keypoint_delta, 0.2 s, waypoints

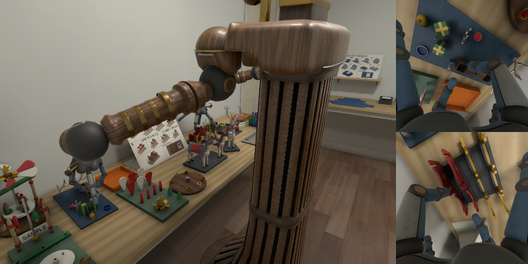R -15 595 1713, -11 99 8, -21 5 -98, 86, tips 0 -53 179, 146 0 157, 0 52 179, -146 0 157. L -518 626 952, -7 100 6, -85 -3 -52, 44, tips 0 32 179, 146 0 157, 0 -31 179, -146 0 157. Base. Camera 711, -1 35 93, 100 2 0

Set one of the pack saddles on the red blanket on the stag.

R500500500501500504499500496i500500500m500500500r500500500 L501525501504500503496500498t500499499i500500500m500500500r500500499 B500500500
